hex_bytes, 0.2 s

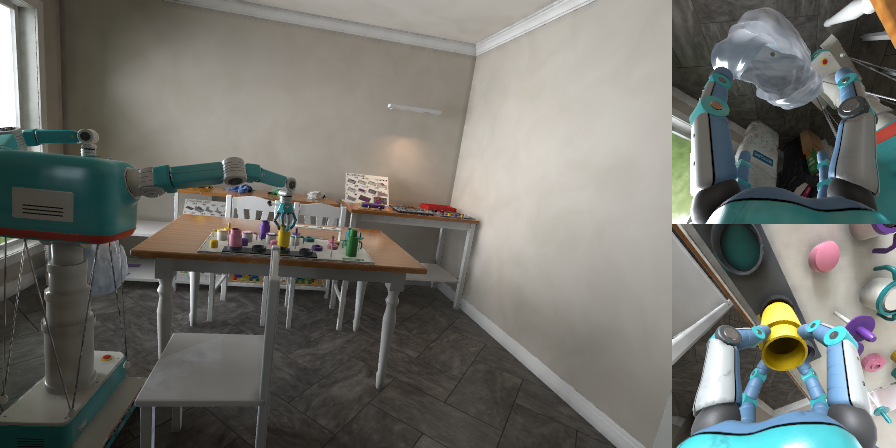R -205 370 1694, 4 100 9, 90 -7 44, 42, tips 0 -28 122, 28 0 123, 0 28 122, -27 0 123. L -1145 262 1697, 0 100 0, 100 0 10, 126, tips 0 73 123, 73 0 123, 0 -73 123, -73 0 123. Base. Camera 509, 2 19 98, 99 -12 0

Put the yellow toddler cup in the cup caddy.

80B805853800800800C8F800800800800800800800800800800800800800800800800800800000800800800800800800800800800800800800800800800
